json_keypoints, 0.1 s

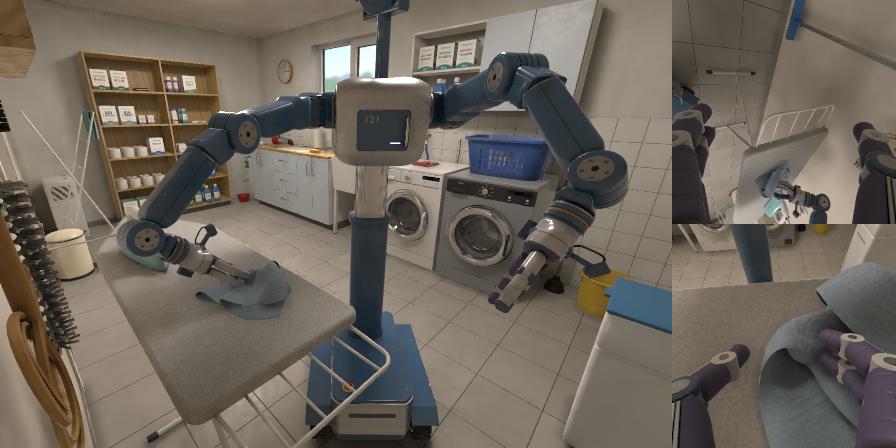R 462 -395 913, -54 57 -62, 73 69 0, 64, tips 0 -41 146, 12 40 146, -12 40 146. L 730 128 1012, 20 -57 -79, 75 -43 50, 126, tips 0 75 145, 12 -74 147, -12 -74 147. Camera 1152 -136 1296, -94 -1 -34, -1 100 0
{"right": {"points": [526.5, -462.8, 988.0, 431.5, -423.5, 913.1, 492.9, -365.7, 913.1], "thumb": [0.0, -41.2, 145.6], "index": [11.5, 40.1, 146.4], "middle": [-11.5, 40.4, 145.9]}, "left": {"points": [705.1, 197.0, 1106.7, 784.3, 96.8, 1048.4, 674.9, 159.6, 974.7], "thumb": [0.0, 75.1, 145.4], "index": [11.5, -74.1, 146.5], "middle": [-11.5, -74.1, 146.5]}}

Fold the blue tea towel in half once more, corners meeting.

{"right": {"points": [523.9, -461.3, 987.2, 432.7, -418.6, 912.1, 486.8, -367.7, 912.1], "thumb": [0.0, -36.2, 145.6], "index": [11.5, 35.1, 146.4], "middle": [-11.5, 35.3, 147.0]}, "left": {"points": [705.2, 197.0, 1106.8, 784.4, 96.6, 1048.5, 675.0, 159.4, 974.9]}}
